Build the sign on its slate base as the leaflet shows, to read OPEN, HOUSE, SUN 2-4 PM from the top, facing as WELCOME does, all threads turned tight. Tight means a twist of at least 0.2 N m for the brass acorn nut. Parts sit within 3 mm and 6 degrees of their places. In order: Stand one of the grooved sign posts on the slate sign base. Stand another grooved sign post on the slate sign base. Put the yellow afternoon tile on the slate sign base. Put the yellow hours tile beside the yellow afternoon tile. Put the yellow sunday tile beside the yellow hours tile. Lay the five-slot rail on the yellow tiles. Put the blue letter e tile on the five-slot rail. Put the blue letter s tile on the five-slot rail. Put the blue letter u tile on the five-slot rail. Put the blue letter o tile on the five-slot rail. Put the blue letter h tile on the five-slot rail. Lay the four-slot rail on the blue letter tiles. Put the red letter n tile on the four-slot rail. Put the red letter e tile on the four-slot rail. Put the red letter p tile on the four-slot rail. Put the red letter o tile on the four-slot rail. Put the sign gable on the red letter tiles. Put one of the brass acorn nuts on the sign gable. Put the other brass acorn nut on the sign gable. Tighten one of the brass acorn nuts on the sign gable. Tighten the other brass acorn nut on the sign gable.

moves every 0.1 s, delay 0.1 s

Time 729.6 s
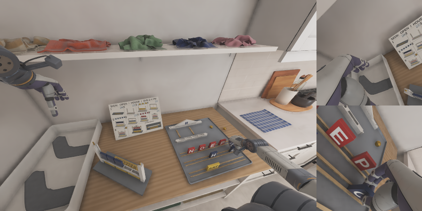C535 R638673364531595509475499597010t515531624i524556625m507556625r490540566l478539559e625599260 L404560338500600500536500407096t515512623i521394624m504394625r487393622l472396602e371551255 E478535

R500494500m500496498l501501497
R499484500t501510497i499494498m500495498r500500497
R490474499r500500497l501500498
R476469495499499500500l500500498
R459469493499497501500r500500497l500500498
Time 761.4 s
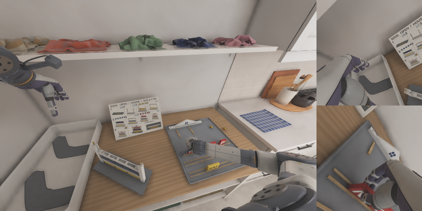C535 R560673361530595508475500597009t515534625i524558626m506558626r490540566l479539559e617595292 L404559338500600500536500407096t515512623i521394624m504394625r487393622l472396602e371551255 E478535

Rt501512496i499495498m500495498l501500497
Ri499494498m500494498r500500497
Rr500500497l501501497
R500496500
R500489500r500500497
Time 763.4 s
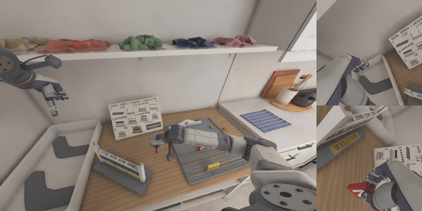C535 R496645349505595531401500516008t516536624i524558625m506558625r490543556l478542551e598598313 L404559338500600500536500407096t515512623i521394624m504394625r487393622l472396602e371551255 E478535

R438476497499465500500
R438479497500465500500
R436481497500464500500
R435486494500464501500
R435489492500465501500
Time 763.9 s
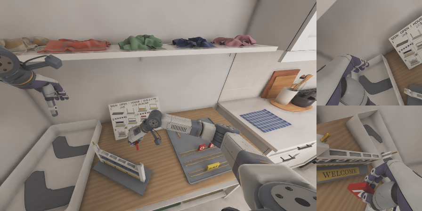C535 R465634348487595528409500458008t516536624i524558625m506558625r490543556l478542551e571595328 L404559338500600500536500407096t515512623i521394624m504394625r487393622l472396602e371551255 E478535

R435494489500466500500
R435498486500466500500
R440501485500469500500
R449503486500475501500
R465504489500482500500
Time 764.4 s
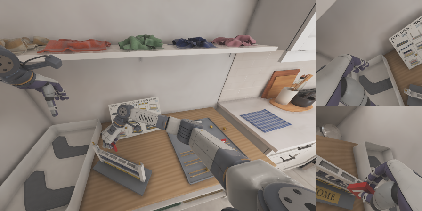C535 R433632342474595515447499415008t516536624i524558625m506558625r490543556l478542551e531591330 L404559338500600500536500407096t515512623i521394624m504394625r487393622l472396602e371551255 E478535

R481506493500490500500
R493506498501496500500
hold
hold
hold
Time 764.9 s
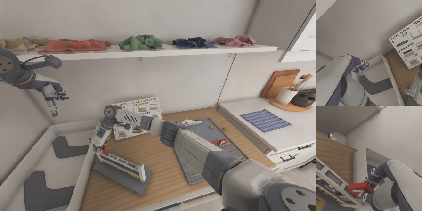C535 R423634339471595511462499407008t516536624i524558625m506558625r490543556l478542551e516589326 L404559338500600500536500407096t515512623i521394624m504394625r487393622l472396602e371551255 E478535

hold
R499503500500499501500
R499505500500498501500
R500506500
R500505500500499500500
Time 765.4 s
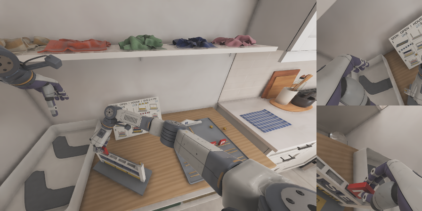C535 R423635339470595511463499407008t516536624i524558625m506558625r490543556l478542551e516589326 L404559338500600500536500407096t515512623i521394624m504394625r487393622l472396602e371551255 E478535

R500506500
R500507499
R500506499
hold
hold
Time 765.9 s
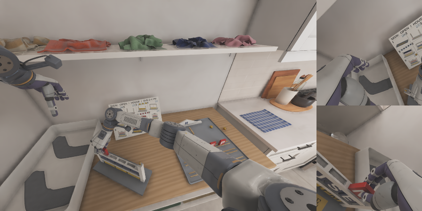C535 R423638339470595510464499407007t516536624i524558625m506558625r490543556l478542551e516590325 L404559338500600500536500407096t515512623i521394624m504394625r487393622l472396602e371551255 E478535

Rt501509497i499495498m500496498
R500500501t500503499i500498499m500499499
Rt500499500i500501500m500501500
Rt500497500i500503500m500503500
Rt500495500i500505500m500505500
Rt500492500i500507500m500507500r500498504l500498504
Rt500494500i500505500r500499503l500499503
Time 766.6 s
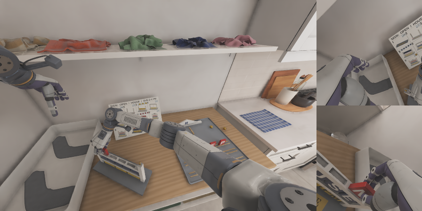C535 R423638339470595510464499407019t516530624i524564625m506564625r490543557l478541552e516590325 L404559338500600500536500407096t515512623i521394624m504394625r487393622l472396602e371551255 E478535

Rt500497500r500498507l501498506
R500494499r500499504
R500484499r500500504l500500503
R506478501500502500500r500500502l500500502
R515478502500505500500r500500502l500500502e522495513
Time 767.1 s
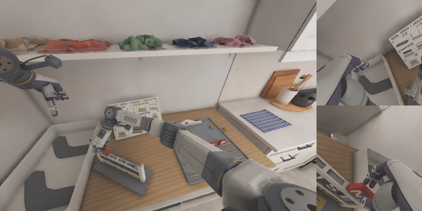C535 R423633339470595511464499407025t515527624i524566625m506567625r490541564l478540558e517589326 L404559338500600500536500407096t515512623i521394624m504394625r487393622l472396602e371551255 E478535

R532487505500509500500e544503516
R549495507500513500500r500499501
R563507509500516500500r500499501
R566515508500518500500
R565523507499519500500r500500501
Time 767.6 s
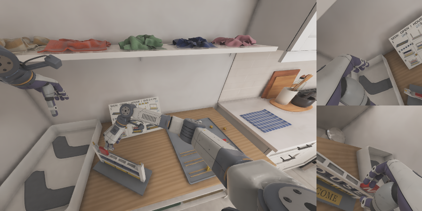C535 R443631342473595517447500415025t515527624i524566625m506567625r490540565l479539559e539592331 L404559338500600500536500407096t515512623i521394624m504394625r487393622l472396602e371551255 E478535

R562528506499521500500
R558534506499522500500e568511484
R556538505500523500500
R556541506500525500500
R555542505500526500500
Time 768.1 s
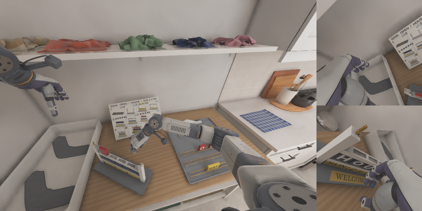C535 R473646345481595525420499441025t516527624i524566625m506567625r490540566l479539559e574599325 L404559338500600500536500407096t515512623i521394624m504394625r487393622l472396602e371551255 E478535

R555541507500528499500
R554540507500529499500
R556537508500531500500
R558534509500533500500
R560528510500535500500
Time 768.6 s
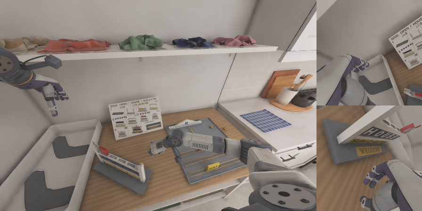C535 R504667349497595531400499492025t516527624i524566625m506567625r490540566l479539559e602601307 L404559338500600500536500407096t515512623i521394624m504394625r487393622l472396602e371551255 E478535

R562522512500536500500
R563513513500536500500
R565506515500537499500
R565498516500536499500
R566492517501536499500
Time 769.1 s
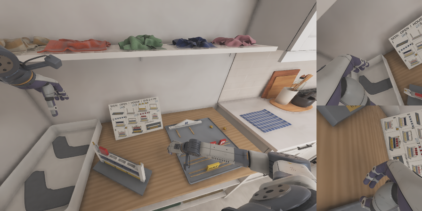C535 R532673354513595527410500544025t516527624i524566625m506567625r490540566l479539559e613599294 L404559338500600500536500407096t515512623i521394624m504394625r487393622l472396602e371551255 E478535

R565486518501534500500
R564483518500532500500
R565482519500530499500
R564484519500527499500
R565487519500524499500
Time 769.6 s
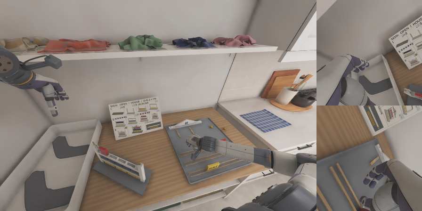C535 R564666362526595517446500584025t516527624i524566625m506567625r490540566l479539559e623588286 L404559338500600500536500407096t515512623i521394624m504394625r487393622l472396602e371551255 E478535

R566490519500521500500
R564495518500517500500
R563500518500513500500
R552505515500508499500
R537506511
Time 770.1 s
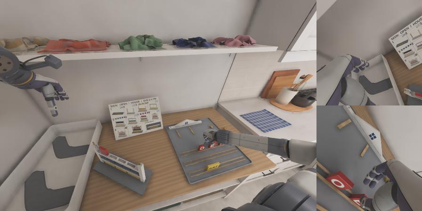C535 R598664371530595508474500597025t516527624i524566625m506567625r490540566l479539559e628571286 L404559338500600500536500407096t515512623i521394624m504394625r487393622l472396602e371551255 E478535

R521506505
R509503502500500500500
hold
hold
hold
R499508500
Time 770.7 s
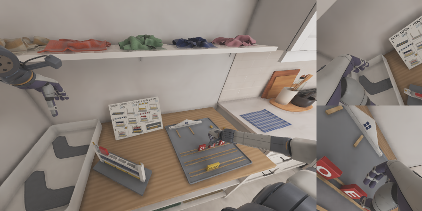C535 R604665372530595508475500597025t516527624i524566625m506567625r490540566l479539559e628571286 L404559338500600500536500407096t515512623i521394624m504394625r487393622l472396602e371551255 E478535

R499516500t499505500i499496500m500496500
R499521499
R500518500t500505500i500496500m500496500
R499512500t500505500i500496500m500496500
R500505500t500504500i500496500m500496500
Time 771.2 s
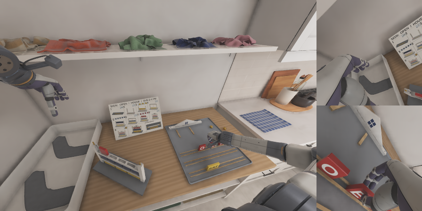C535 R603672372530595508475500597016t515532624i523562625m506563625r490540566l479539559e627579285 L404559338500600500536500407096t515512623i521394624m504394625r487393622l472396602e371551255 E478535

Rt500504500i500496500m500496500
Ri500496500m500495500
Rt500501499i499500500m500499500
Rt501506498i499499499m500499499r500500499
Rt501511496i499497498m500498498r500500497l500500497
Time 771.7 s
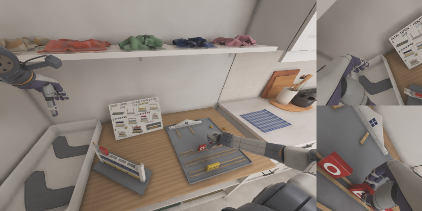C535 R603673372530595508475500597010t515534625i523559625m506559626r490540566l479539559e627580284 L404559338500600500536500407096t515512623i521394624m504394625r487393622l472396602e371551255 E478535

Rt501513496i500495498m500496497l501500497
Rt501511497m500495498r500500497
R500494500r500500497l501501498
R500485500l500500498
R492473501500499500500r500500497l500500498
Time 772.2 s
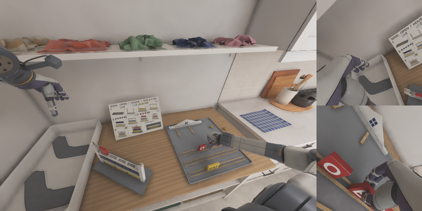C535 R603672372530595508475500597008t515536624i524559625m507559625r490540562l479540556e627580284 L404559338500600500536500407096t515512623i521394624m504394625r487393622l472396602e371551255 E478535

R478465502500497500500r500500497l500500498
R462461502500493500500
R449463501500487500500r500501497l500501498
R441468497500481500500
R438472494500476500500
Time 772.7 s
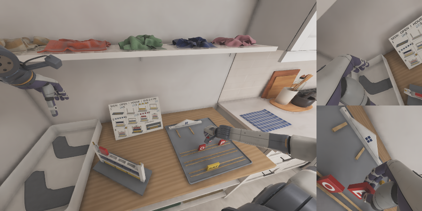C535 R588655373529595512463500593008t515536624i524559625m507559625r490541558l479540553e628570288 L404559338500600500536500407096t515512623i521394624m504394625r487393622l472396602e371551255 E478535

R438475490500473500500r499501499l500501499
R438478488500470500500
R438480486499468501500
R437480486499467501500r500502499
R437482485500467500500
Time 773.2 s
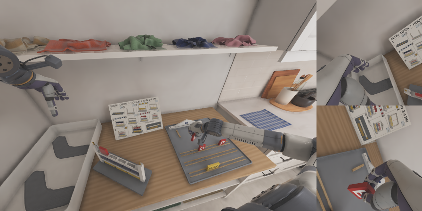C535 R560645369522595523428500569008t515536624i524559625m507559625r490542556l478542551e626574290 L404559338500600500536500407096t515512623i521394624m504394625r487393622l472396602e371551255 E478535

R437483484500466500500
R437485483500466500500
R438486483500466501500
R437487482500466501500
R438488483500466500500
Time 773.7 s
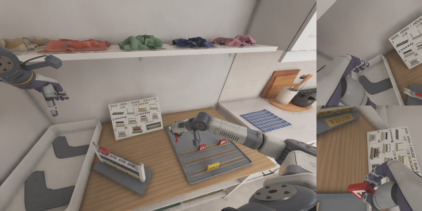C535 R528636362506595531402500520008t515536624i524559625m507559625r490543556l478542551e617588298 L404559338500600500536500407096t515512623i521394624m504394625r487393622l472396602e371551255 E478535

R436490482500467500500
R437491482499468500500
R436492480499468500500
R437494480500469500500m499494497
R436496480500471500500
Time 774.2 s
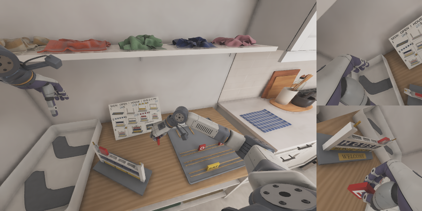C535 R494631352488595528408500460008t515536624i524559625m507559625r490543556l478542551e589602316 L404559338500600500536500407096t515512623i521394624m504394625r487393622l472396602e371551255 E478535

R436497480500472500500
R436498479500473500500
R437501479500474501500
R436502479500476501500
R437503479500477500500
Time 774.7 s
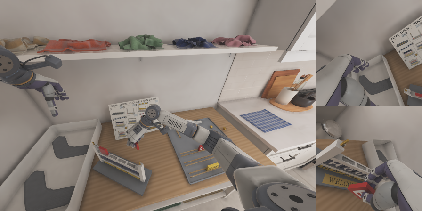C535 R462631342476595520436500423008t515536624i524559625m506559625r490543556l478542551e556604326 L404559338500600500536500407096t515512623i521394624m504394625r487393622l472396602e371551255 E478535

R441503480500479500500
R450504483500483500500
R464505488500488501500
R480507493500493500500
R492507497
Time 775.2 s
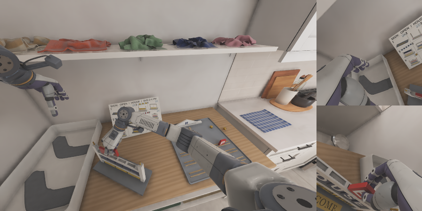C535 R438633334471595512461499408008t515536624i524559625m506559625r490543556l478542551e532600326 L404560338500600500536500407096t515512623i521394624m504394625r487393622l472396602e372551255 E478535

hold
hold
hold
hold
R501502500499499501500
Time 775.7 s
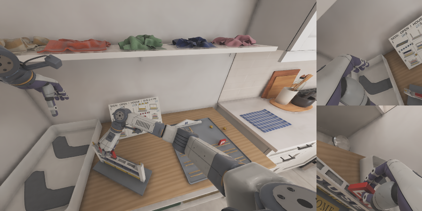C535 R436634333471595511462500407008t515536624i524559625m506559625r490543556l478542551e531601325 L404559338500600500536500407096t515512623i521394624m504394625r487393622l472396602e371551255 E478535

R502504500
R502506501499499501500
R501505501
R500506501
R500507500
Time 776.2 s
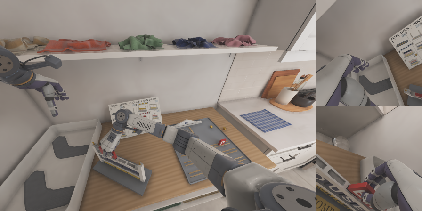C535 R437636333470595510463498407008t515536624i524559625m506559625r490543556l478542551e531602325 L404559338500600500536500407096t515512623i521394624m504394625r487393622l472396602e371551255 E478535

R500506500
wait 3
Rt500505498i499497499m500497499
Rt500501500i500499500m500499500
Rt500498500i500502500m500502500
R500499500t500496500i500505500m500504500
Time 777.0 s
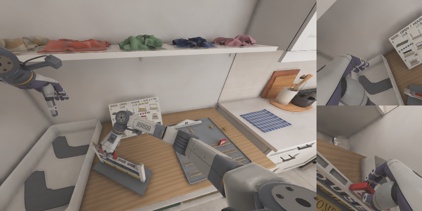C535 R437638333470595510463498407009t515535624i524559625m506559625r490543556l478542551e531602324 L404559338500600500536500407096t515512623i521394624m504394625r487393622l472396602e371551255 E478535

Rt500492500i500508500m500507500r500499502l500499501
Ri500505500r500496504l500499504
Rt500496500r500499505l500499503
R500495500r500499503l501499505
R500486500r500501504l501499504
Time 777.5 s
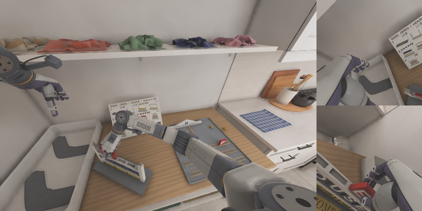C535 R437638333470595510463498407024t515528624i524566625m506566625r490541560l478540554e531602324 L404559338500600500536500407096t515512623i521394624m504394625r487393622l472396602e371551255 E478535

R505480501500501500500l501499504
R513480503500503500500r500501503
R528485507500508500500r500500502e532500507
R545491512499513500500l500500501e551505505
R560498516499518500500r500499501
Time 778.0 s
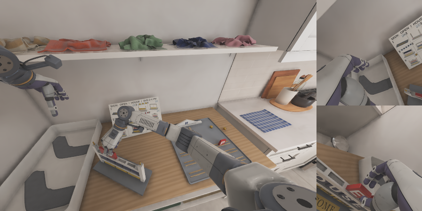C535 R444630335471595512457498410024t515528624i524566625m506567625r490541565l479539559e543601327 L404560338500600500536500407096t515512623i521394624m504394625r487393622l472396602e372551255 E478535

R567503517499520500500r500499501
R568508517500522499500
R566511517500523499500
R565514518500524499500
R564518518500526500500
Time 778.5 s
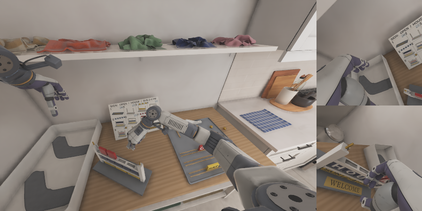C535 R476632343477595521428498431024t515528624i524566625m506567625r490540566l479539560e577605320 L404559338500600500536500407096t515512623i521394624m504394625r487393622l472396602e371551255 E478535

R563521518500528500500
R562525518500530499500
R560527518500532499500
R559530517500534499500
R559530517500536499500
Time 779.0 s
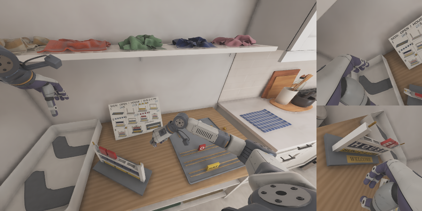C535 R507644352491595529404499474024t515528624i524566625m506567625r490540566l479539560e605601304 L404559338500600500536500407096t515512623i521394624m504394625r487393622l472396602e371551255 E478535

R559529517500536499500
R561526517501537500500
R562523516501536500500
R564519516500536499500
R565515517500535499500
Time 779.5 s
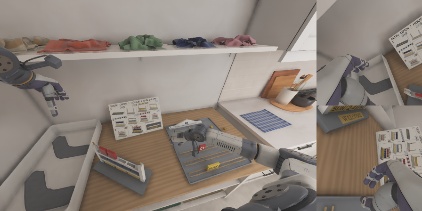C535 R538656360510595529406499534024t515528624i524566625m506567625r490540566l479539560e620592290 L404559338500600500536500407096t515512623i521394624m504394625r487393622l472396602e371551255 E478535

R565511517500533499500
R567508516500532499500
R567506515500530499500
R568504515500528499500
R569503515500526500500
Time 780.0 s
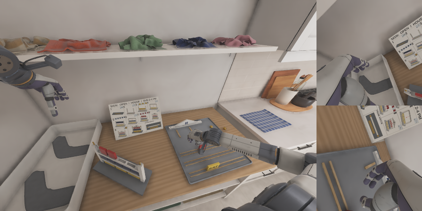C535 R567661367523595521433500574024t515528624i524566625m506567625r490540566l479539560e626585283 L404559338500600500536500407096t515512623i521394624m504394625r487393622l472396602e371551255 E478535

R569503516500524500500
R568503515500520499500
R568504515500517499500
R567504514500514499500
R565506513500510499500
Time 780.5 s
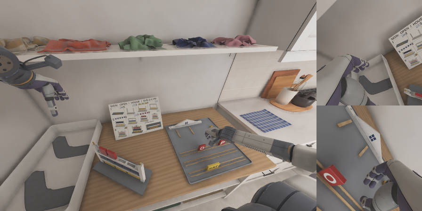C535 R601662373529595511465500594024t515528624i524566625m506567625r490540566l479539560e629577281 L404559338500600500536500407096t515512623i521394624m504394625r487393622l472396602e371551255 E478535

R555505511501506499500
R541505508
R524503505501502500500
R511501503500501500500
hold
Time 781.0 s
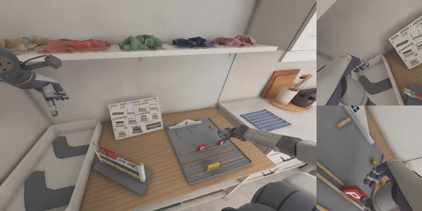C535 R625665378530595508475500597024t515528624i524566625m506567625r490540566l479539560e629573283 L404559338500600500536500407096t515512623i521394624m504394625r487393622l472396602e371551255 E478535

hold
hold
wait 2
R500501500
hold
R500501500
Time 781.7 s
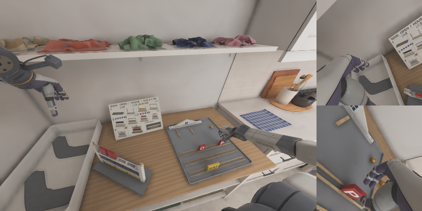C535 R625665378530595508475500597024t515528624i524566625m506567625r490540566l479539560e629573283 L404559338500600500536500407096t515512623i521394624m504394625r487393622l472396602e371551255 E478535

hold
hold
R500508499
R499516499t500505500i500496500m500495500
R499521499
R499519501m500495500
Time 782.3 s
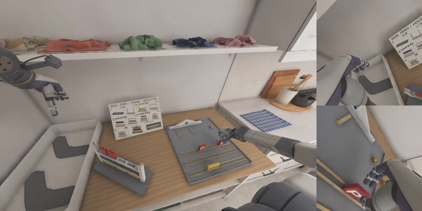C535 R625668378530595508475500597022t515528624i524565625m506566625r490540566l479539560e629577283 L404559338500600500536500407096t515512623i521394624m504394625r487393622l472396602e371551255 E478535

R500513500t500504500i500496500m500495500
Rt500504500m500495500
Rt500504500i500496500m500495500
Rt500499500i500496500m499500500
Ri500496501m500501500
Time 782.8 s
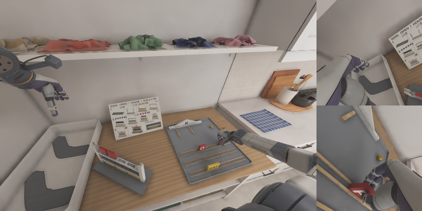C535 R625673378530595508475500597010t515534625i524560625m506558626r490540566l479539560e627583282 L404559338500600500536500407096t515512623i521394624m504394625r487393622l472396602e371551255 E478535

Rt500504499i499500500m500498499
Rt501510498i499499499m500495499r500500499l500500499
Rt501514496i499497498m500493498r500500497l501500497
Ri499495498m500494497
Rt501512496i499494498m500493497r500500497l501501497
